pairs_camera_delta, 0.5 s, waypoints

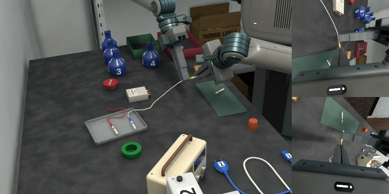R 132 -67 1256, 28 96 -3, 33 -13 -93, 4. L 184 -75 1265, -26 24 94, -34 -93 14, 6. Camera 1488, -7 -85 -52

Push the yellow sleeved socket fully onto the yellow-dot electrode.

R: position x=-5 y=+2 z=-3 rotation rx=+0.2 ry=-0.2 rz=-1.0 grip=-4 | L: position x=-4 y=+1 z=-1 rotation rx=-0.2 ry=-0.9 rz=+0.1 grip=-6
